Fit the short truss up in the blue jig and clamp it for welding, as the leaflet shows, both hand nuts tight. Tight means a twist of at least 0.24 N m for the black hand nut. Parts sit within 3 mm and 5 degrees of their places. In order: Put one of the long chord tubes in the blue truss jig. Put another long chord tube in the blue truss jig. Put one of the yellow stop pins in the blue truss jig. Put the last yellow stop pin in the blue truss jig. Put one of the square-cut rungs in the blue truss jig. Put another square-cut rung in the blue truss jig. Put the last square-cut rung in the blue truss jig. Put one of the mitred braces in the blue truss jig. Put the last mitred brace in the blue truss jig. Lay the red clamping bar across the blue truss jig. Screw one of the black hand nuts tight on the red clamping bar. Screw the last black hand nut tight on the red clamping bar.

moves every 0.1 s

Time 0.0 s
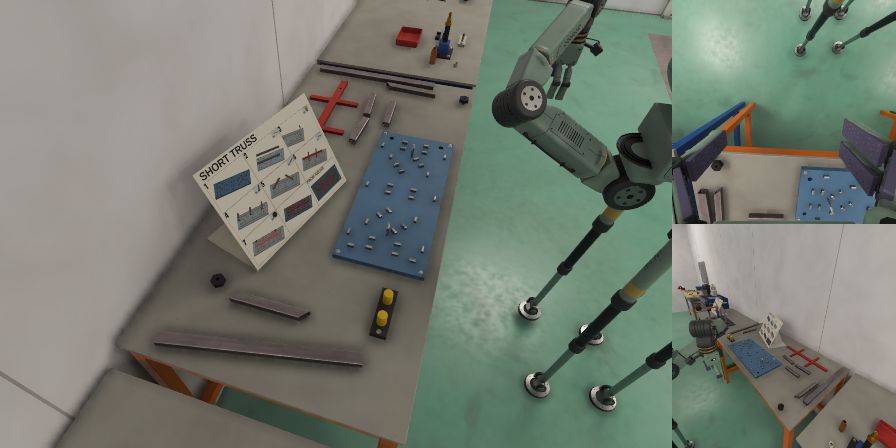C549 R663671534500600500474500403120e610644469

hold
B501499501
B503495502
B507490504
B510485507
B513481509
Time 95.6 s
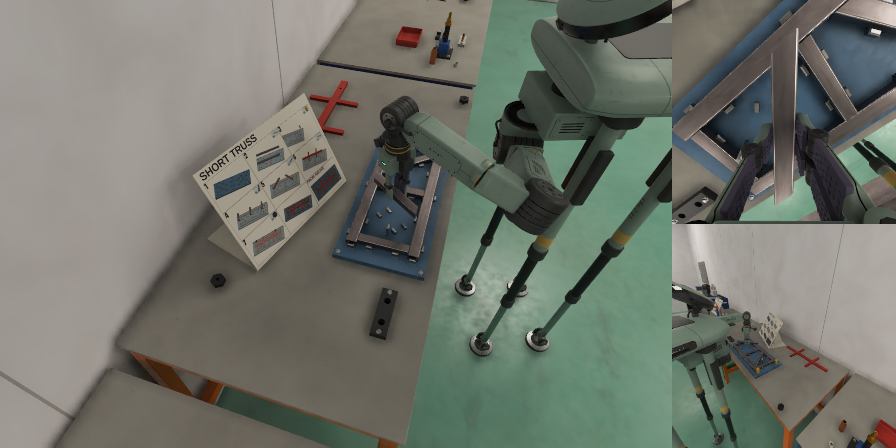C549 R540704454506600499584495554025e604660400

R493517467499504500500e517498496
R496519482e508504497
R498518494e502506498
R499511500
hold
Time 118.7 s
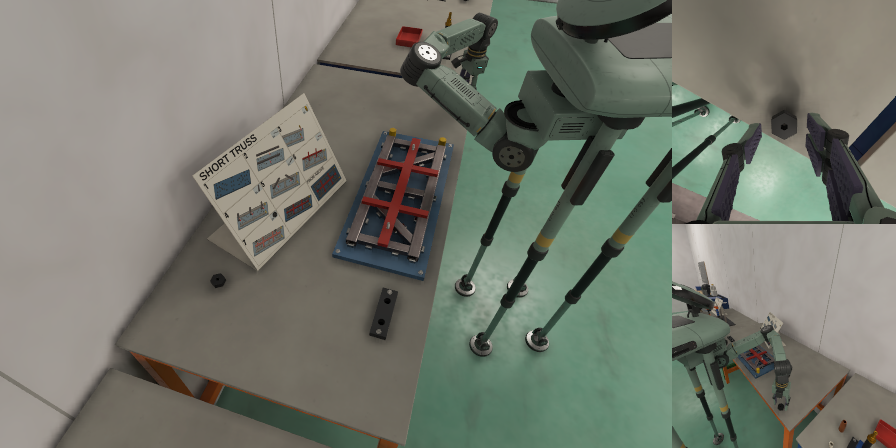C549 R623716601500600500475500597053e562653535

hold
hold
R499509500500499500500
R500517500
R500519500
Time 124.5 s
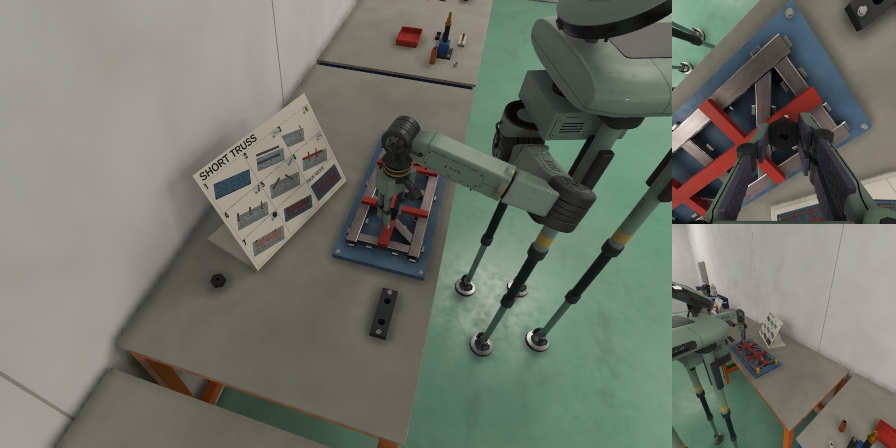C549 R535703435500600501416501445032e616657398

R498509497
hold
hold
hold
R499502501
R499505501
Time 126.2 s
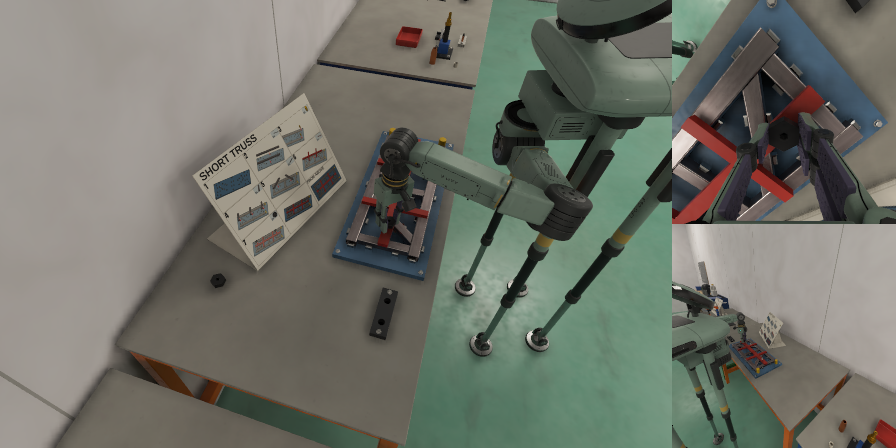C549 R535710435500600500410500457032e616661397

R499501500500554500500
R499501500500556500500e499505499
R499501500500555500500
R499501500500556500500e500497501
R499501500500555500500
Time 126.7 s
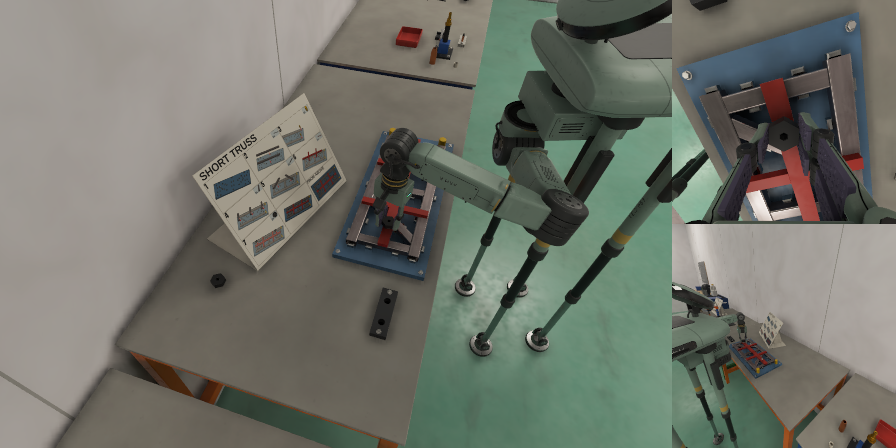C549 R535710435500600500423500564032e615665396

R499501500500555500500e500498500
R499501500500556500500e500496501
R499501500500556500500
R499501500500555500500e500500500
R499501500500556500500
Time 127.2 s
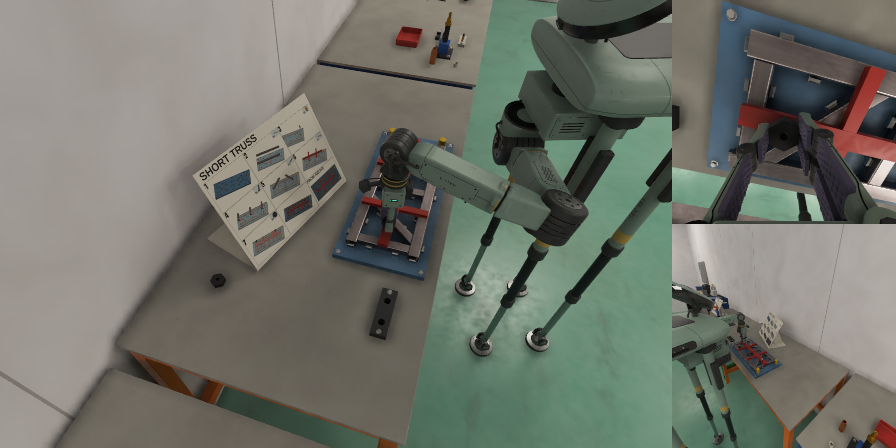C549 R535710435500600500516500599032e615665396

R499501500500555500500e500499500
R499501500500556500500e500497501
R499501500500556501500
R499501500500556501500e501500500
R499501500500555500500e501498500
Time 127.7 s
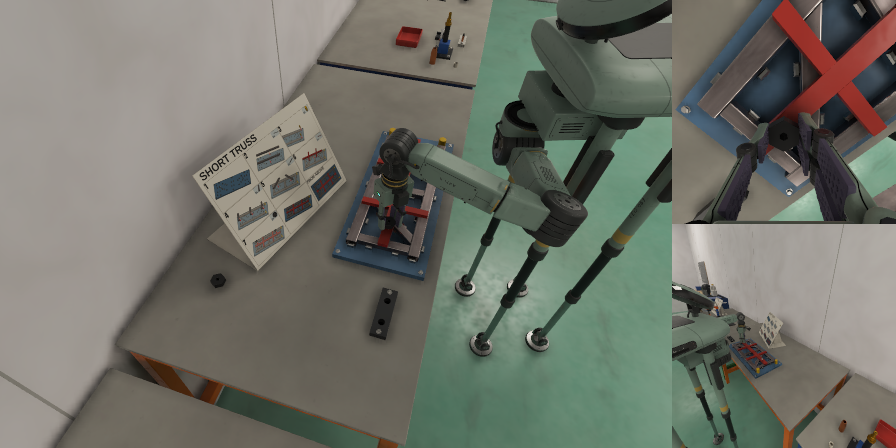C549 R535710435500600500593500536032e615665396

R499501500500556500500e502497500
R499501500500555500500e501498500
R499501500500555501500e499502500
R499501500500555501500e502499500
R499501500500556500500
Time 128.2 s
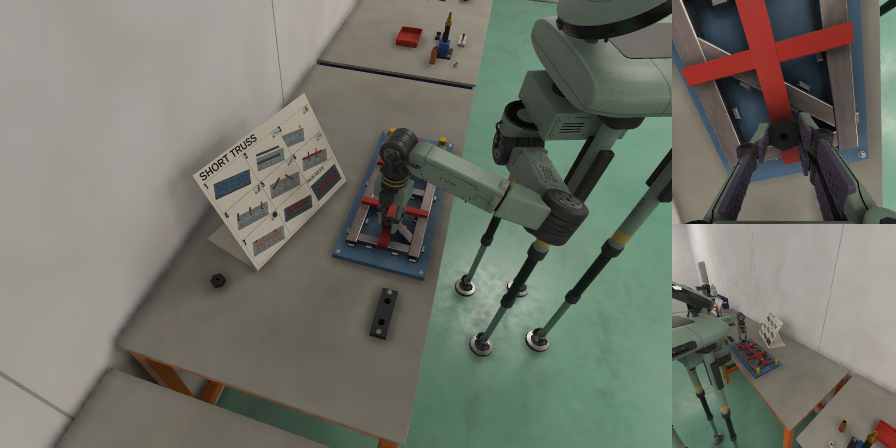C549 R535710435500600500578500438032e615664396

R499501500500556500500e499501500
R499501500500555501500e502499500
R499501500500551501500
R499501500500544500512
R499500500500527500500
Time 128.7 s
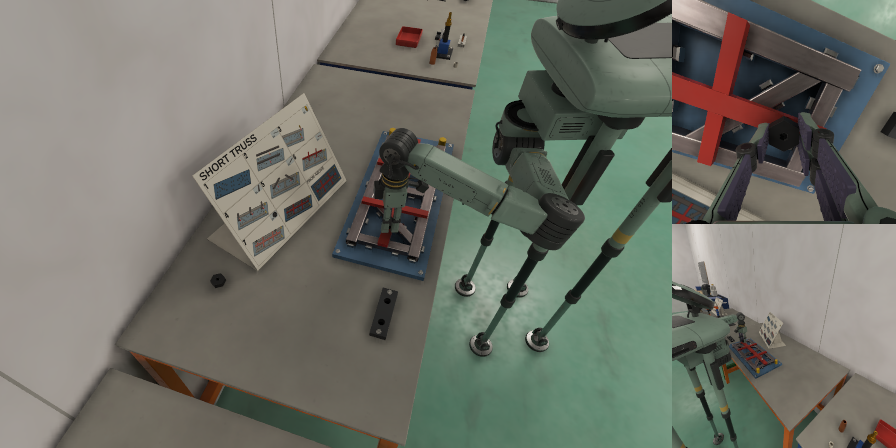C549 R534710435500600500499500400034e614668396

R499499500500509500500
hold
hold
hold
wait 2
R500500500500477500500
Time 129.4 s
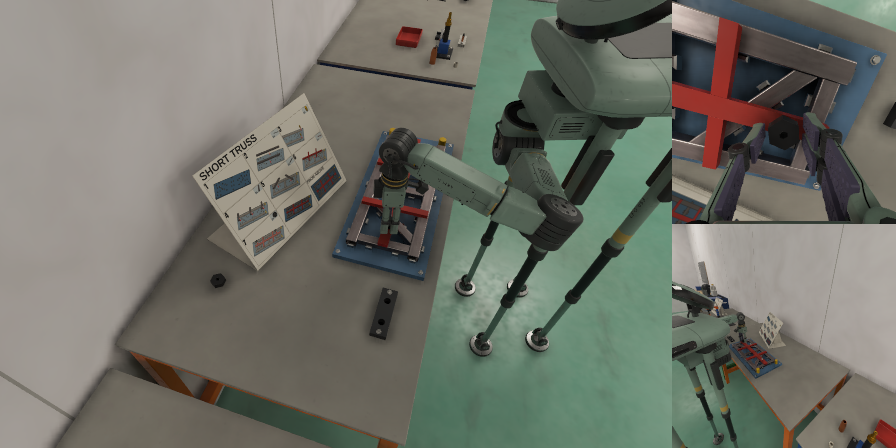C549 R534710435500600500496500400044e613668396

R500500500500454500500e507483503
R500500500500445500500
R500499500500445501500
R500500500500444501500
R500500500500445500500
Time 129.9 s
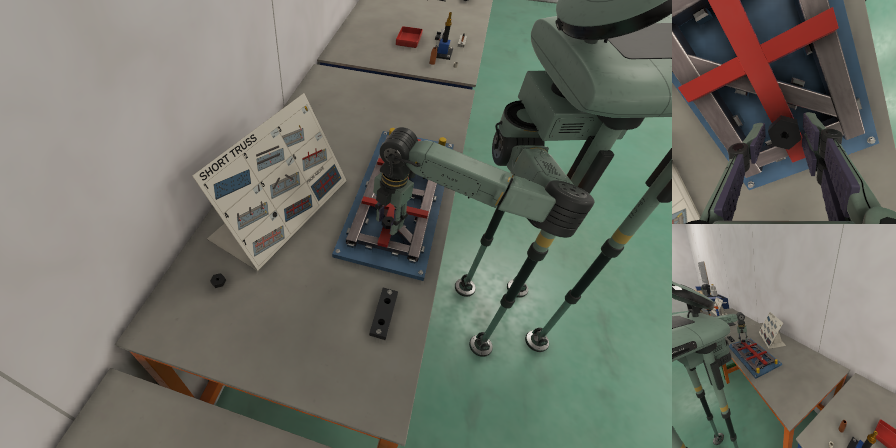C549 R534710435500600500573500432044e617658398

R500500500501445500500e502488504
R500500500500445500500e502495501
R500500500500445500500e501501499
R500500500500445500500e502501499
R500500500500444500500e502497501
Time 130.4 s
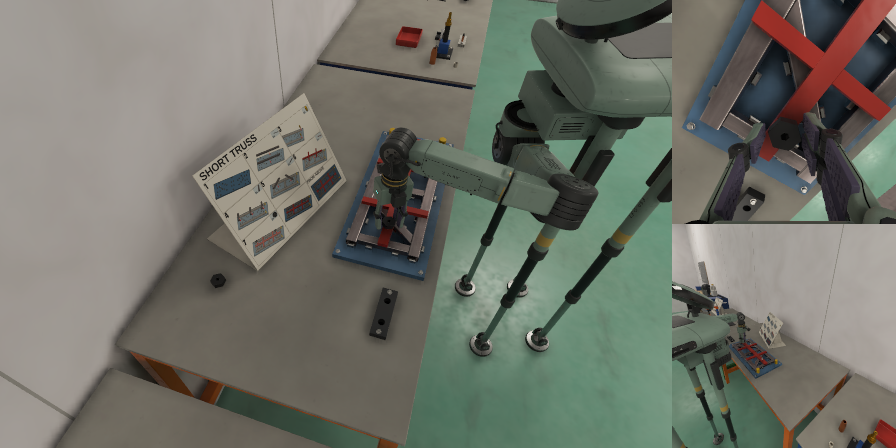C549 R534710435500600500592500539044e617655399

R500500500500445500500e501499500
R500500500500446500500e501499500
R500500500500445500500e500502499
R500500500500445500500e502501499
R500500500500444500500e500503499
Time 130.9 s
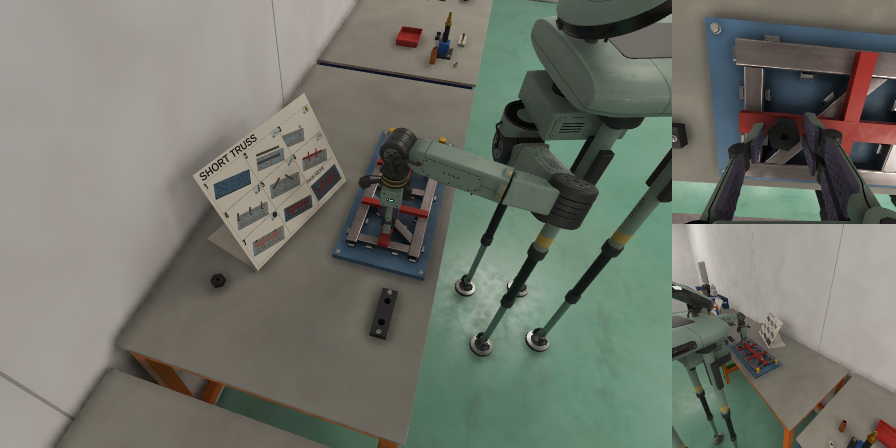C549 R534710435500600500513500599044e617655399

R500500500500445500500e500500500
R500500500500445500500e500502499
R500500500500444500500
R500500500500444500500e500500500
R501500500500445500500e500500500
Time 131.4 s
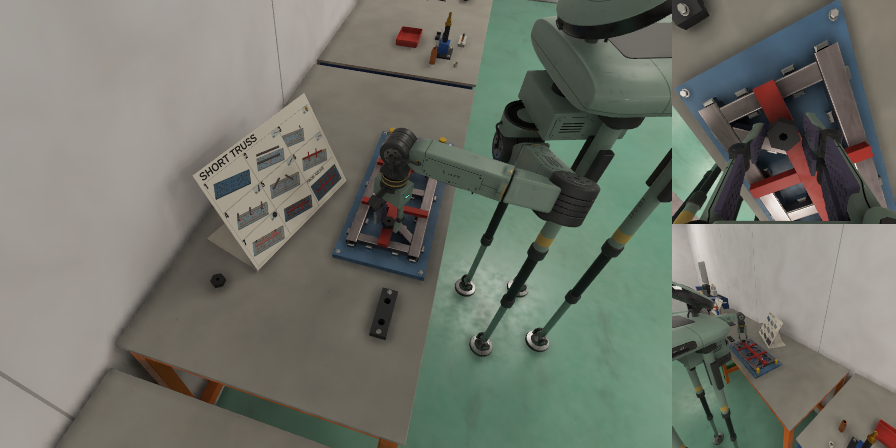C549 R534710435500600500421500561044e617655399

R500500500500445500500e499504499
R500500500500444500500e500498501
R500500500500446500500e499503499
R500500500500452500500e500501499
R500500500500460500500
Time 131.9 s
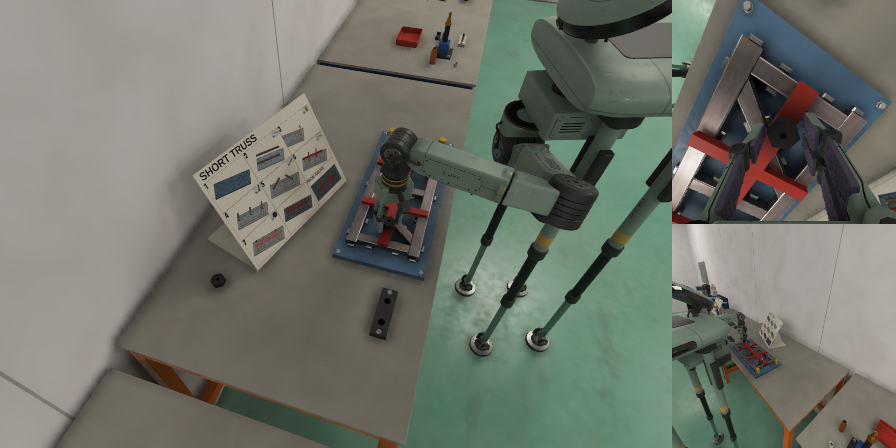C549 R534710435500600500406500467044e617655399

R500500500500476500500
hold
hold
R500500500500501500479
hold
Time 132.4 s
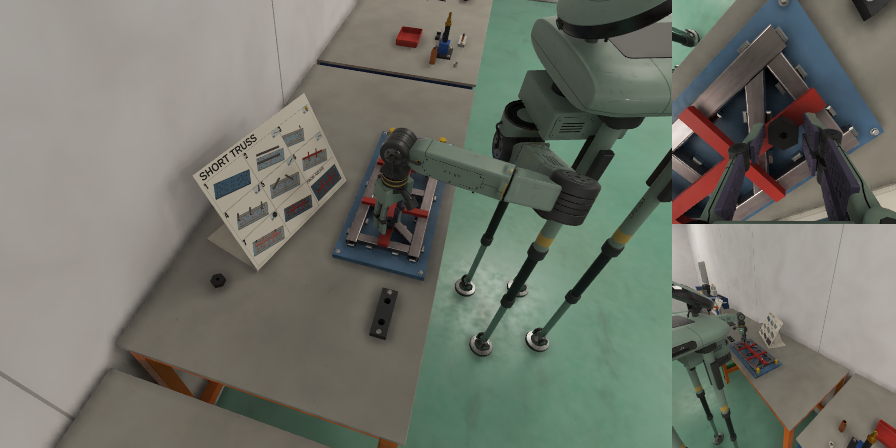C549 R534710435500600500414500448043e618653400

R500500500500500500500
hold
hold
hold
hold
hold
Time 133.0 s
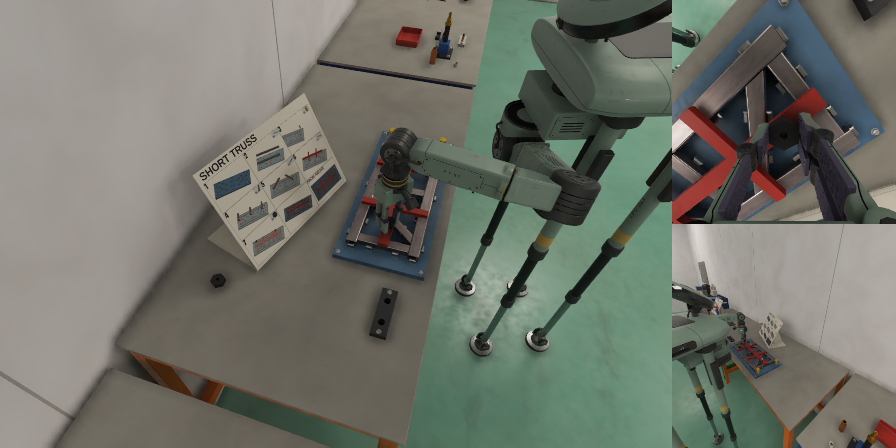C549 R535710435500600500414500448032e618653400

R500500500500523500500
R500500500500546500500
R499500499500555500500e495522493
R499500499500555500500
R499500499500555500500
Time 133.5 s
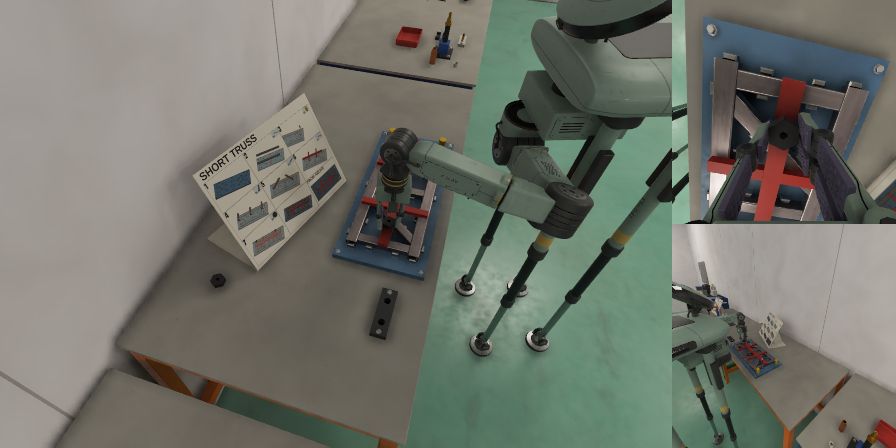C549 R535710435500600500402500522032e616661397

R499500499500554500500
R499500499500554500500e499504499
R499500499500555500500
R499500499500555500500e501496501
R499500500500556500500
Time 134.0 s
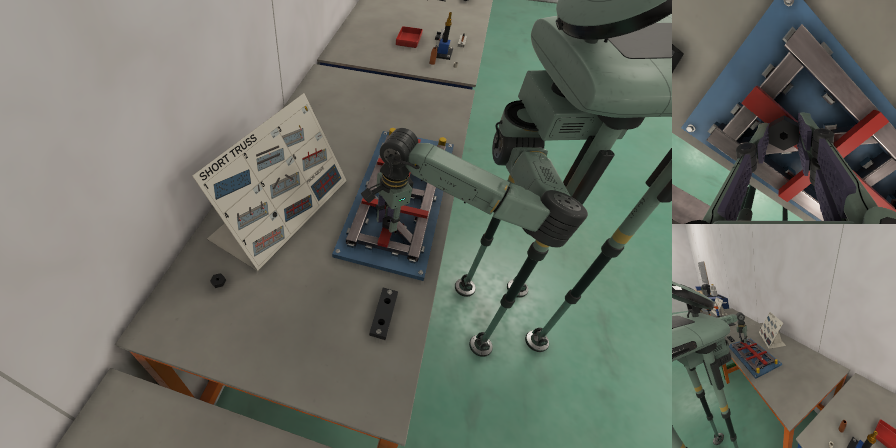C549 R535710435500600500469500595032e615665396

R499500500500555500500e499503499
R499500500500556500500e501498500
R499500500500555500500
R499500500500555500500e500497501
R499500500500556500500e500496501
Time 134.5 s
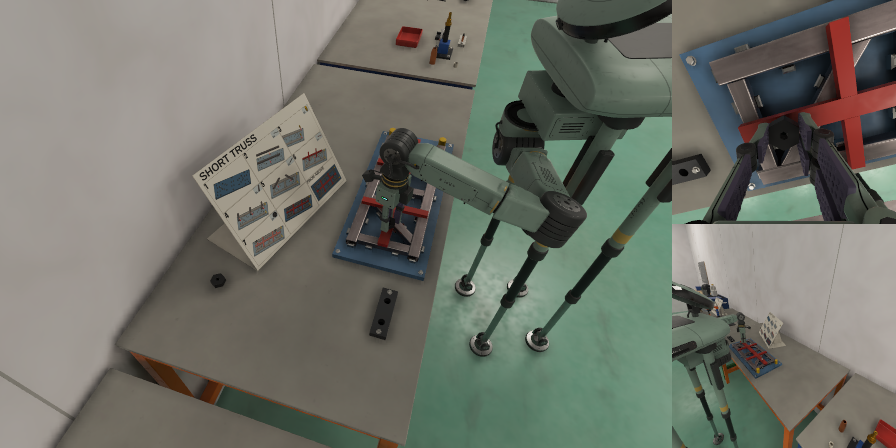C549 R535710435500600500566500575032e615665396

R499500500500557500500e502497500
R499500500500556500500e500499500
R499500500500555500500
R499500500500556500500e500499500
R499500500500554500500e500497501
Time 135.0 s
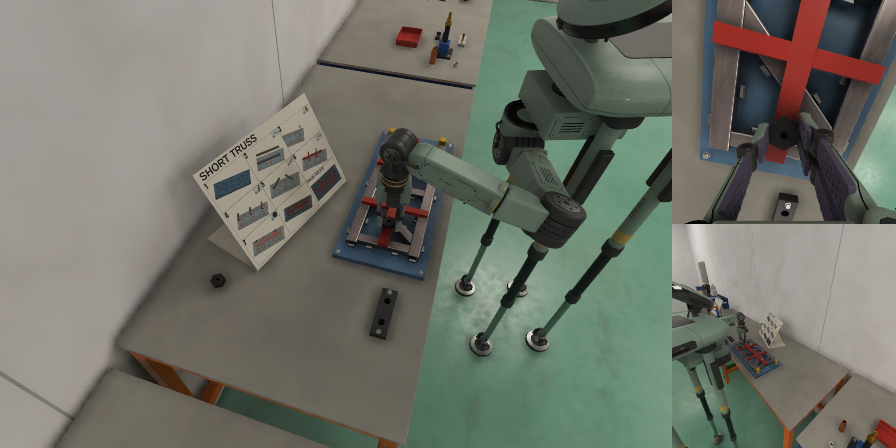C549 R535710434500600500598500481032e615665396

R499500500500556500500e500497501
R499500500500555500500e501498500
R499500500500554500500e499500500
R500500500500555500500e501497501
R500500500500549500500
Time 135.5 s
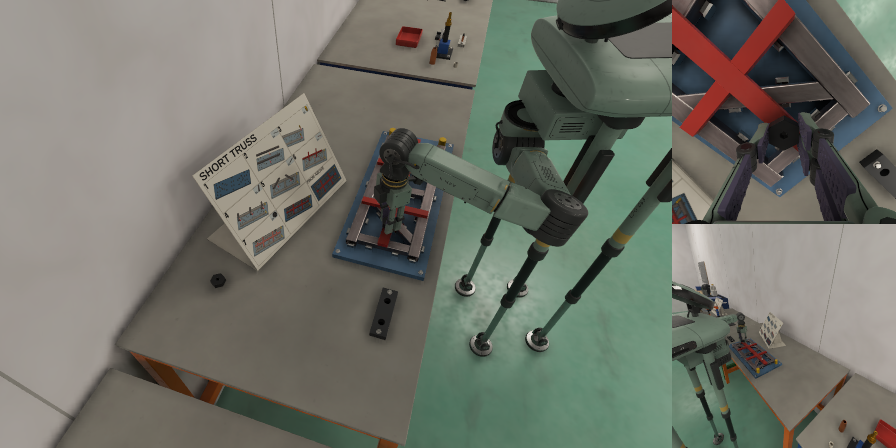C549 R535710435500600500543500410032e615664396

R500500500500539500512
R500500500500522500500
hold
R500500501500501500500
hold
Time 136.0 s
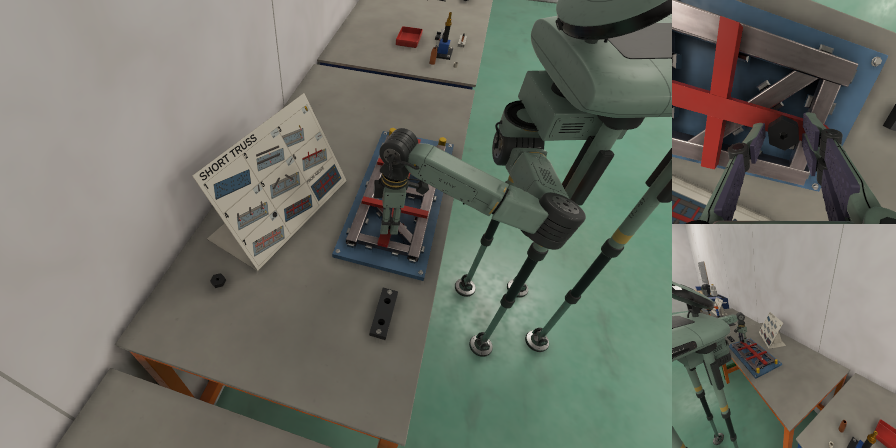C549 R535710435500600500497500400044e614667396

R500500500
hold
hold
R500500500500477500500e503489502
R500500500500453500500
R500499500500445500500
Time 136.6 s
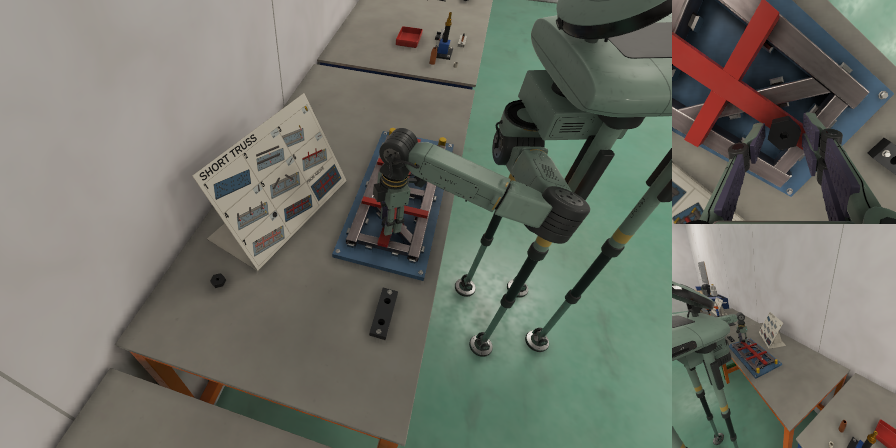C549 R534710435500600500541500409044e615663397

R500500500500444500500
R500500500500445500500
R500500500500445500500
R500500500500446501500e503494502
R500500500500444501500e502499500
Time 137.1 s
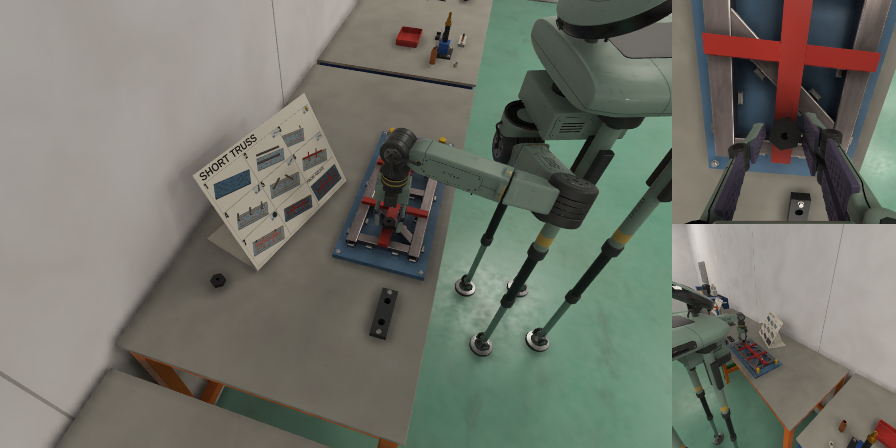C549 R534710435500600500599500489044e617655399

R500500500501444500500e500503499
R500500500501445500500e500500500
R500500500500444500500e500503499
R500500500500445500500
R500500500500445500500e500500500
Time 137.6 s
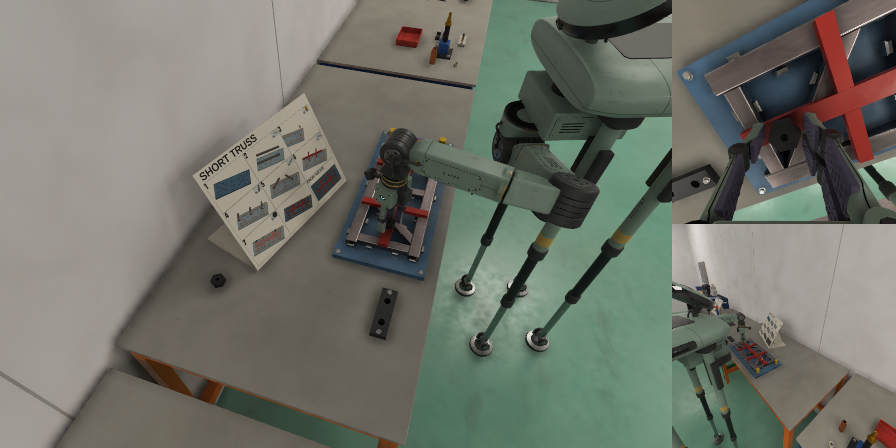C549 R534710435500600500560500580044e618655399

R501499499500445500500e500500500
R500500500500445500500e499503499
R500500500500444500500e500500500
R500500500500444500500e499503499
R500500500500445500500e500498501
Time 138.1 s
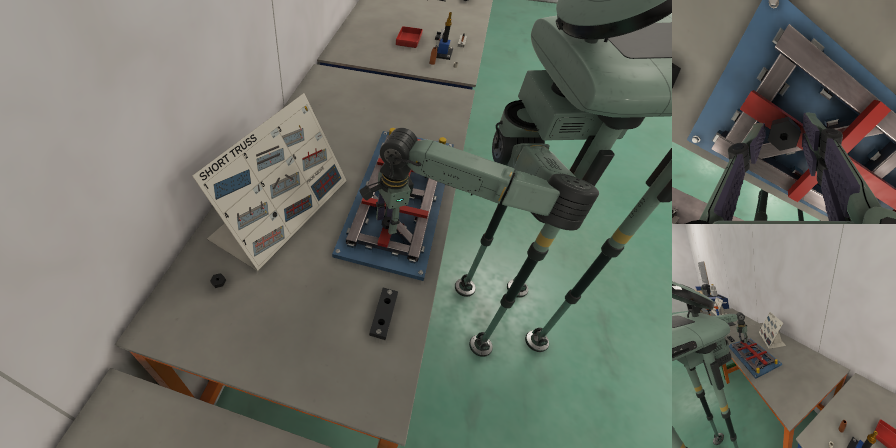C549 R534710435500600500471500596044e617655399

R500501500500445500500e500498501
R500500500500444500500e501499500
R500500500500444500500e500502499
R500500500500445500500e500500500
R500500500500444500500e500502499
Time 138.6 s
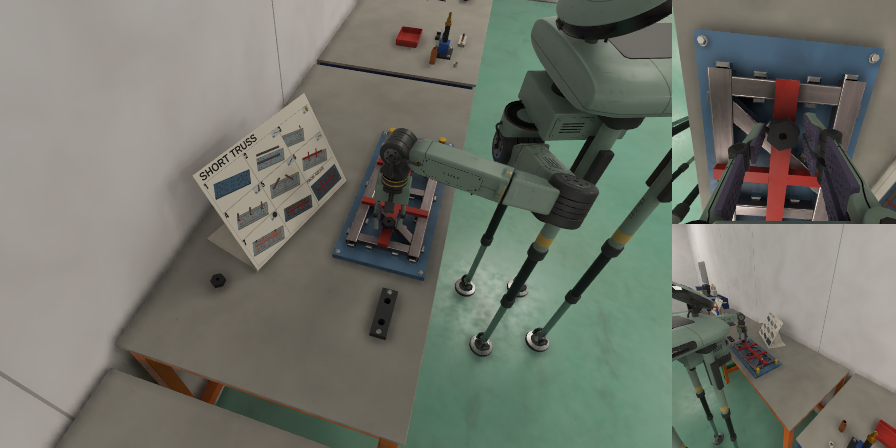C549 R534710435500600500401500513044e617655399

R500500500500446500500e500500500
R500500500500452500500
R500500500500461500500
R500499500500477500500
R500500500
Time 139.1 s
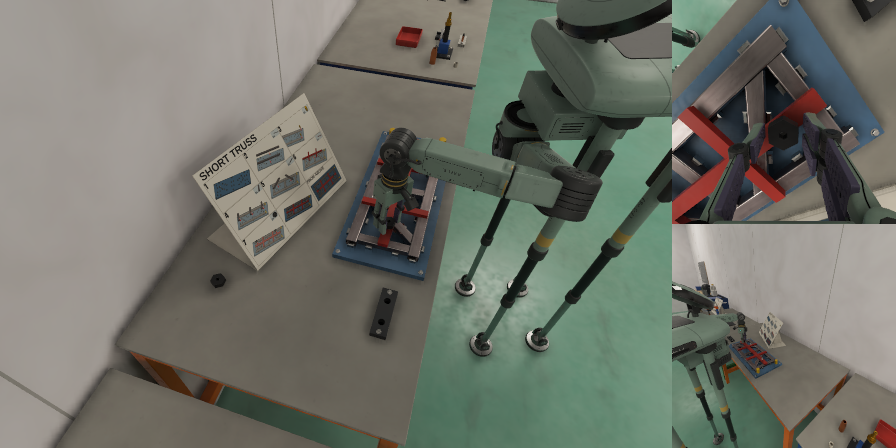C549 R534710435500600500415500448044e618651400

hold
R500500500500500500479
hold
hold
hold
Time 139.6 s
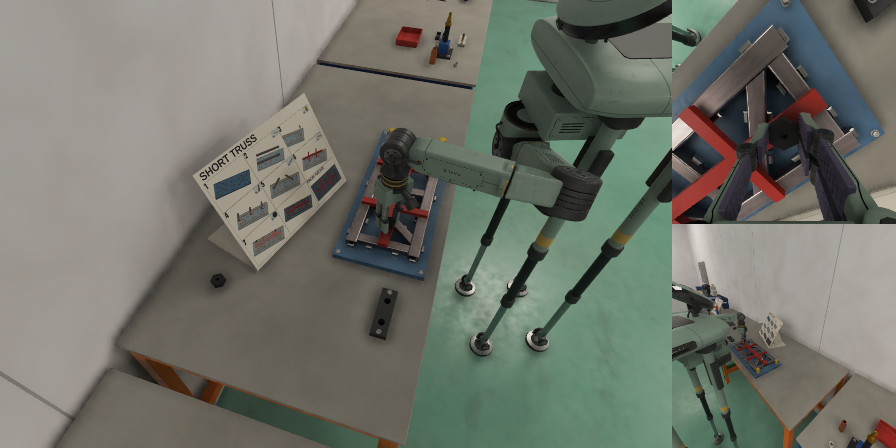C549 R535710435500600500415500447033e618651401

hold
hold
hold
hold
R499501500500524501500
R499501500500547500500e496522491
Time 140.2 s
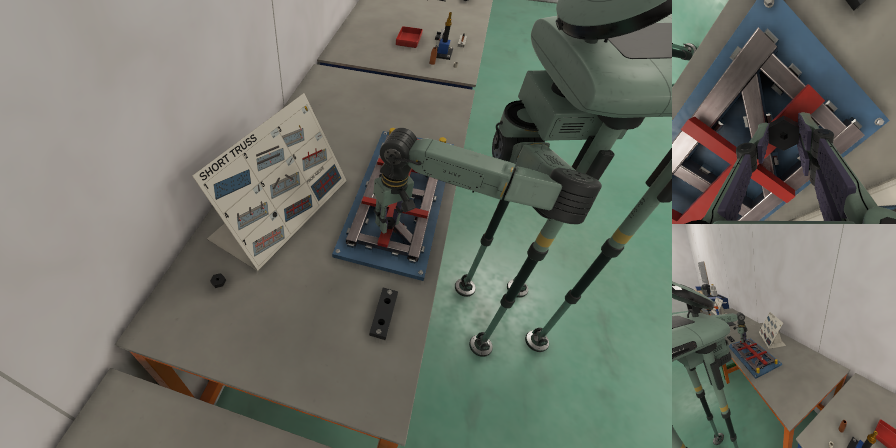C549 R535710435500600500405500468032e618652400

R499501500500555500500
R499501500500556500500
R499500500500556500500
R499500500501557500500
R499500500501555500500e498511497
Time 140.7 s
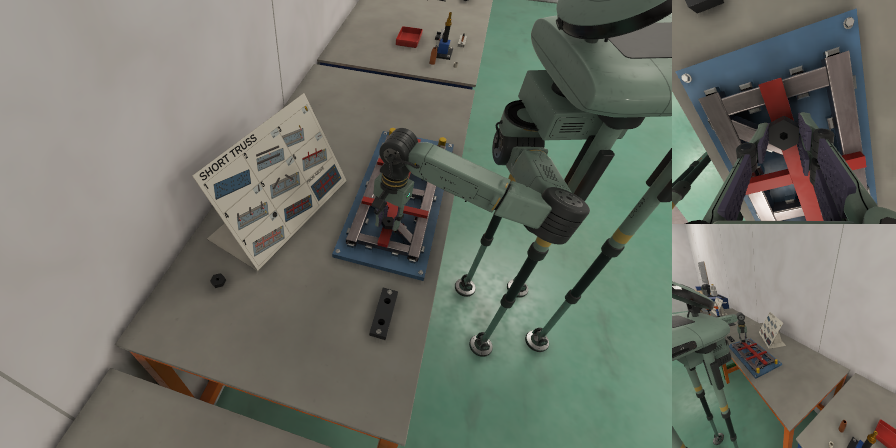C549 R535710435500600500419500558032e615664396

R499500500500555500500e500503499
R499500500500556500500e500503499
R499500500500557500500e501499500
R499500500500557500500
R499500500500556500500e499501500
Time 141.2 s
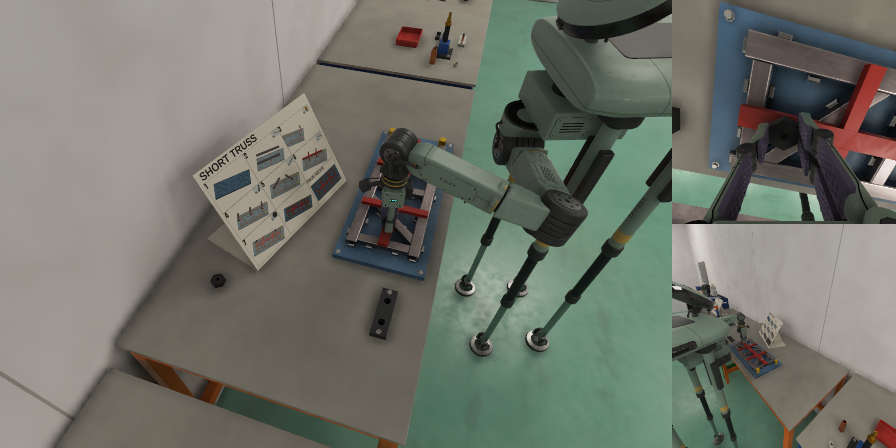C549 R535710435500600500519500598032e615665396

R499500500500556500500e501498500
R499501500500555500500e499501500
R499501500500556500500e501498500
R499501500500557500500
R499501500500556500500e500500500
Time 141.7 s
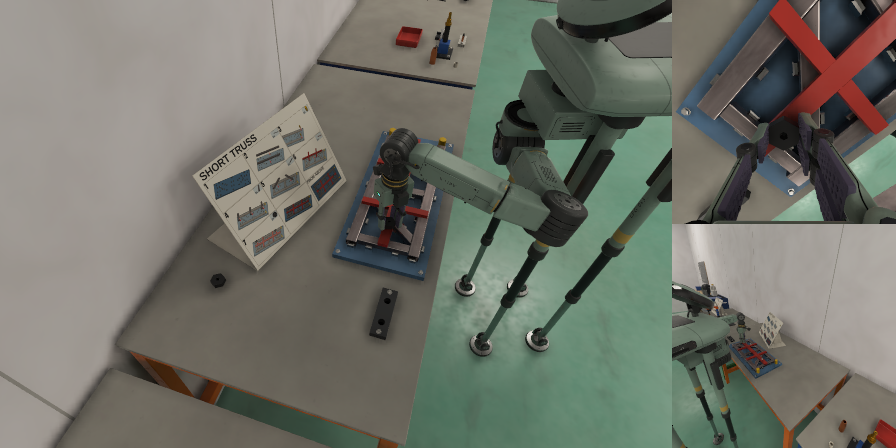C549 R535710435500600500594500534032e615665396

R499501500500557500500e499499501
R499500500500557500500e499502500
R499500500500557500500e501498500
R499500500500557500500
R499500500500555500500e500497501
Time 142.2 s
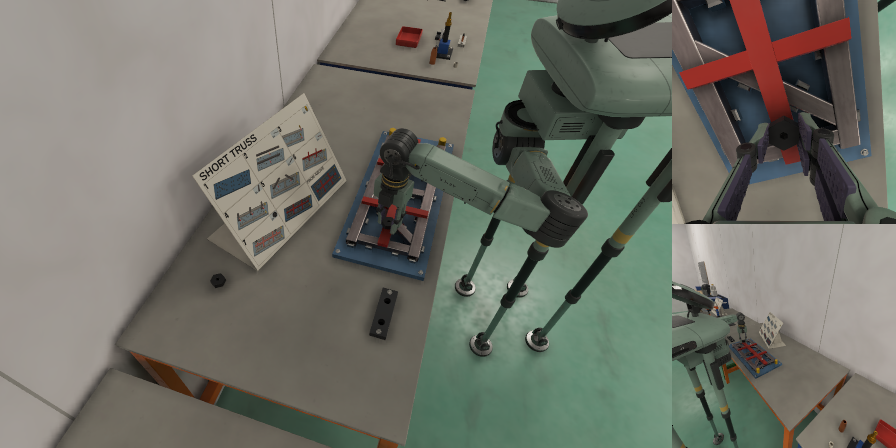C549 R535710435500600500576500435032e615666396

R499500500500555500500e500497501
R499500500500554500500
R499500500500548500500
R499500500500539500512
R499500500500522500500
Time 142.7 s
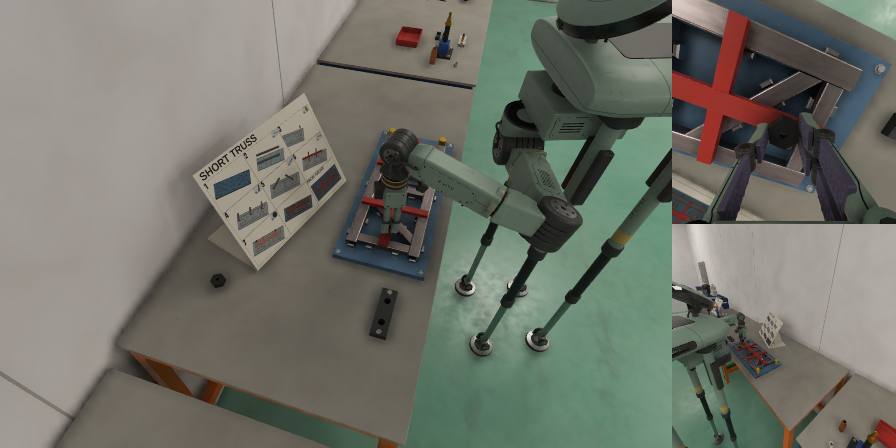C549 R534710435500600500501500400037e614669395

R500500500500508500500
hold
hold
hold
R500500500500477500500e508473505
R500500500500454500500
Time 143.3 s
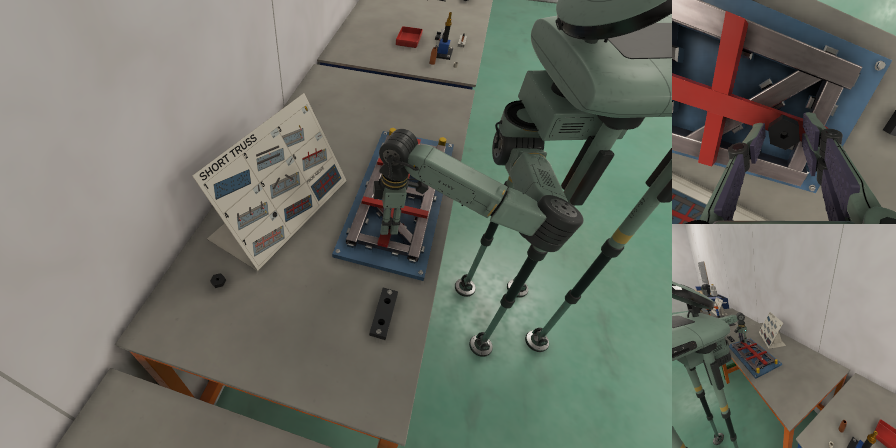C549 R534711435500600500511500401044e615665396

R501499500500445500500
R500501500500444500500e503487504
R500500500500444500500
R500499501500445500500
R500500500500446500500e504488504
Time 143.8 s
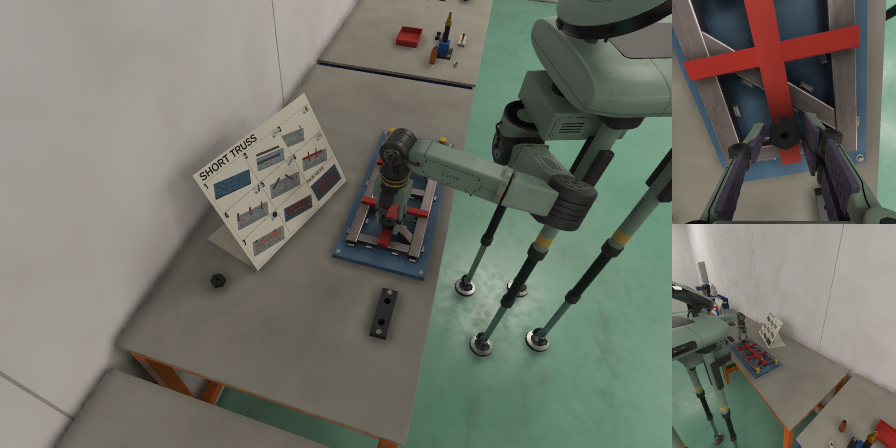C549 R534710435500600500587500451044e617655399

R500500499500445501500e501503499
R500500499500444501500e501503499
R500500500501444500500e499505498
R500500500500445500500e500499500
R500500500500445500500e499503499
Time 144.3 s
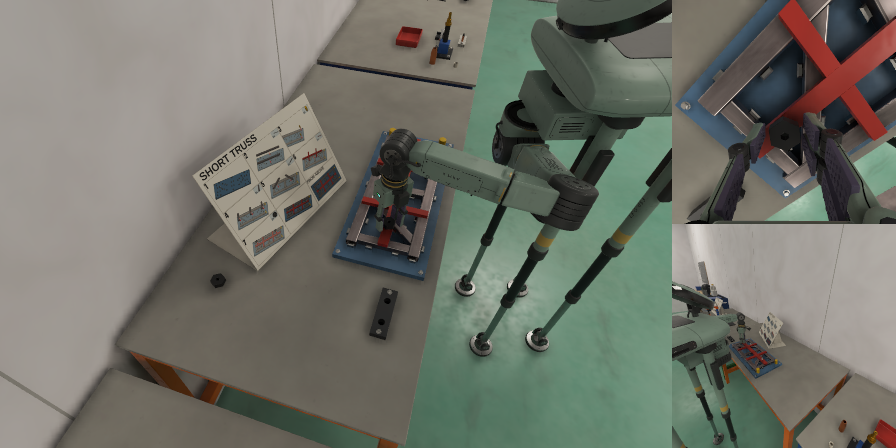C549 R534711434500600500581500558044e617655399

R501500500500445500500
R500500500500445500500e500499500
R500500500500443500500e500500500
R500500501500444500500e499503499
R500500500500445500500e500500500
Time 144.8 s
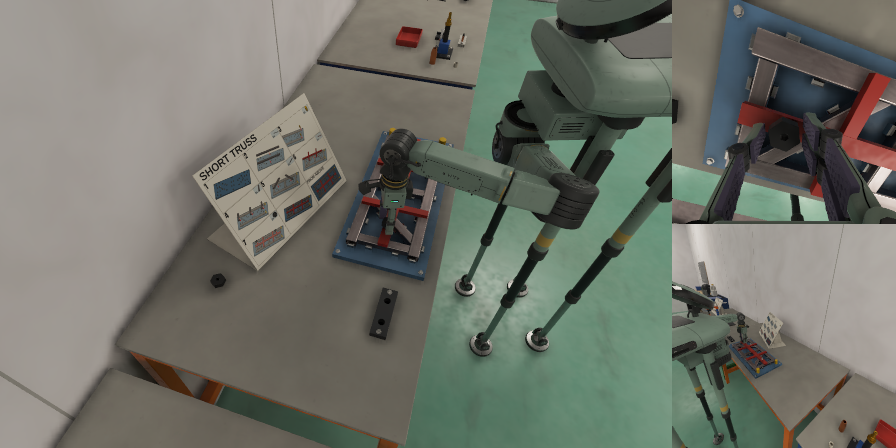C549 R534711435500600500490500599044e617655399

R500500500500446500500e500502499
R500500500500445500500e500501500
R500500500500444500500e501497501
R500500500500444500500e501499500
R500500500500445500500e501499500
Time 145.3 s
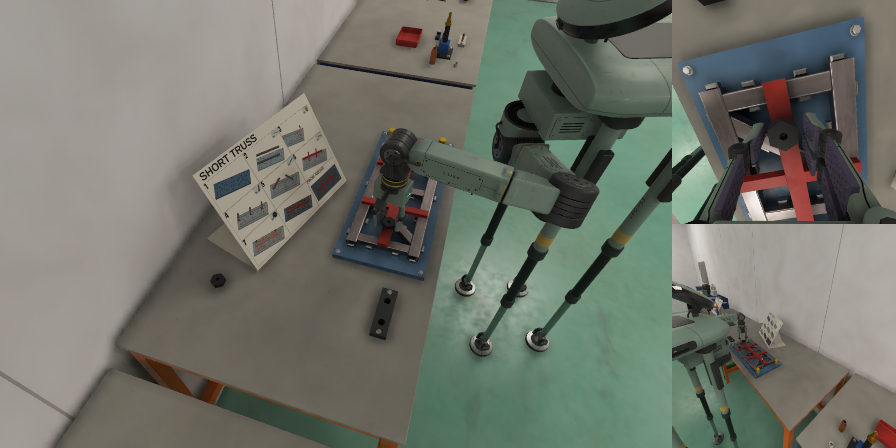C549 R534710435500600500414500551044e617655399

R500500500500444500500e500502499
R500500500500446500500
R500500500500449500500e500500500
R500500500500457500500e500505498
R500500500500473500500
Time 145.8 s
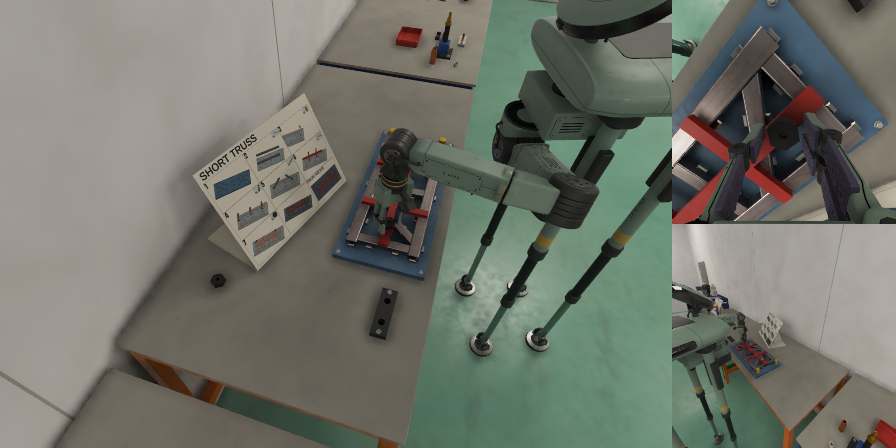C549 R534711435500600500414500450044e617655399

R500500500500490500500
hold
R500500500500500500479
R500500500
hold
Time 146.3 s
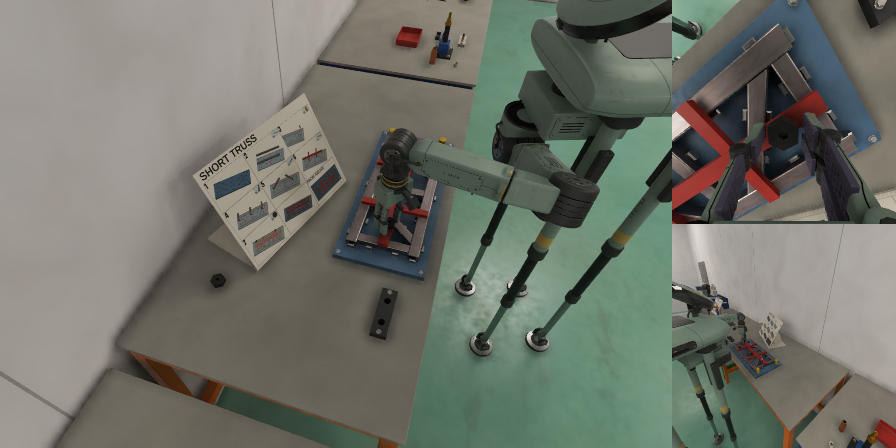C549 R534711435500600500419500442043e618654399

hold
hold
hold
hold
hold
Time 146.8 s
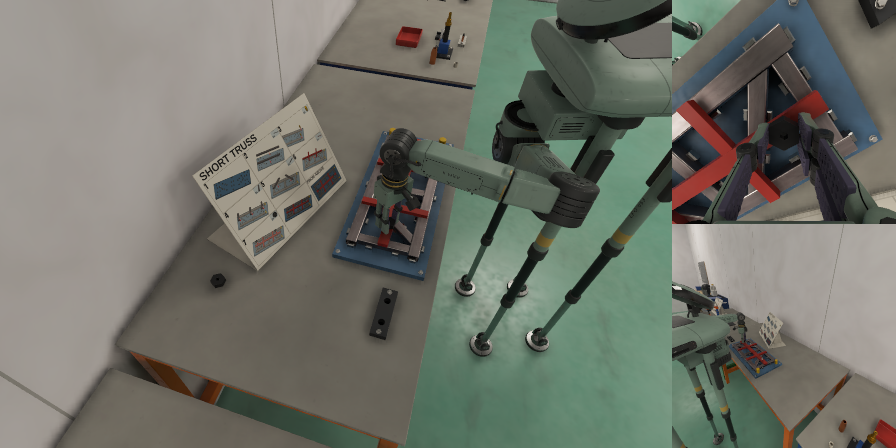C549 R535711435500600500419500442032e617654399

R499500500500524500500
R499500500500547500500
R499500500500555500500
R499500500500556500500
R499500500500556500500e495522494
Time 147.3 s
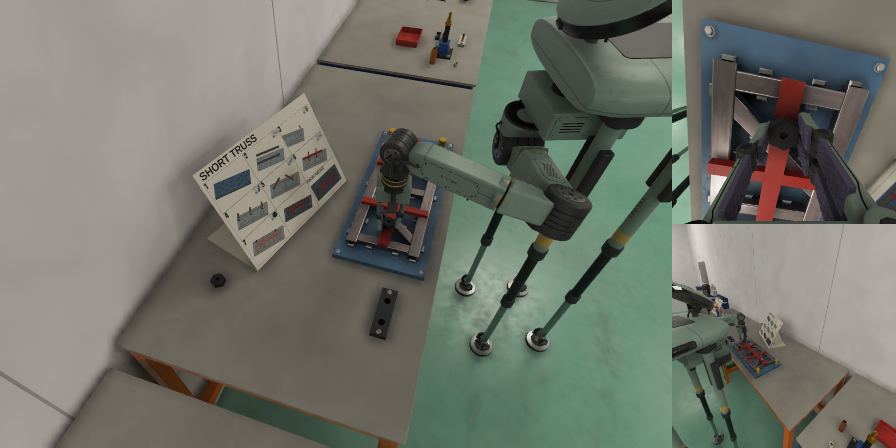C549 R535711435500600500403500523032e616662397

R499500500500556500500e497512497
R499500500500557500500e500503499
R499500500500557500500
R499500500500555500500e500499500
R499500500500556500500
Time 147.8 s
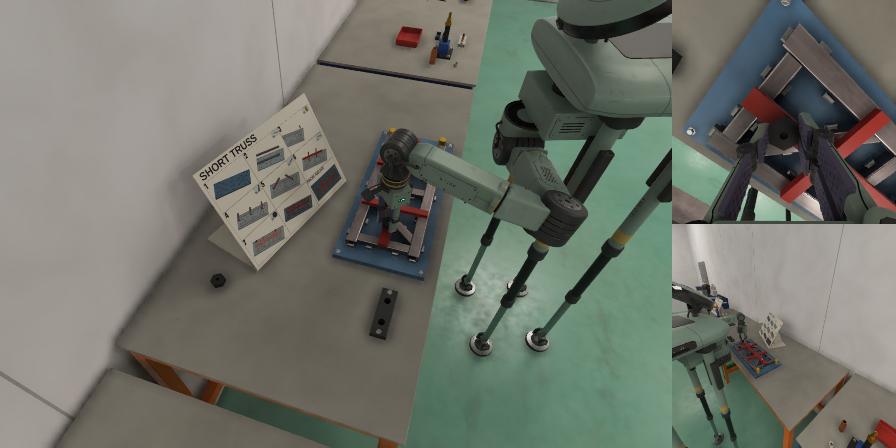C549 R535711435500600500471500596032e615665396

R499500500500556500500e501499500
R499500500500556500500e501496501
R499500500500557500500e500499500
R499500500500557500500e500497501
R499500500500555500500
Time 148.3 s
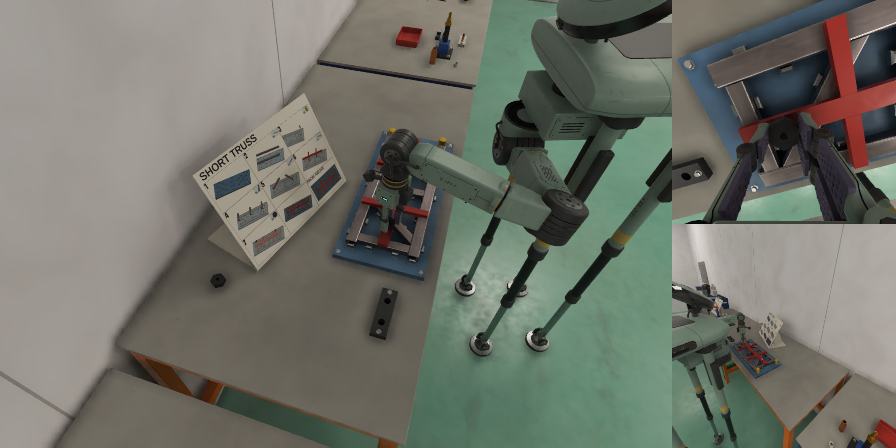C549 R535711435500600500560500580032e615665396

R499500500500556500500e499501500
R499500500500556500500e500498500
R499500500500556500500e499500500
R499500500500555500500e500497501
R499500500500555500500
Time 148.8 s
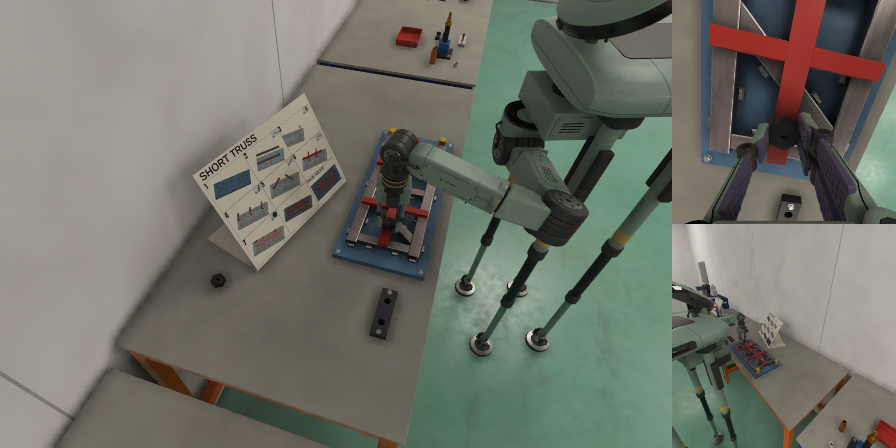C549 R535711435500600500597500477032e615665396

R499500500500555500500e499500500
R499500500500556500500e499497501
R499500500500556500500e500500500
R499500500500555500500e502497500
R499500500500550500500
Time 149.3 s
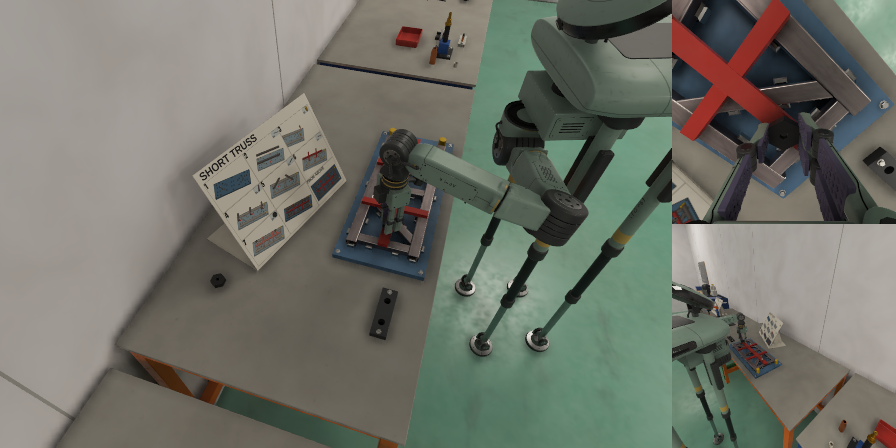C549 R535711435500600500530500405032e615665396

R499500500500543500512
R499500500500526500500
hold
R500500500500501500500
hold
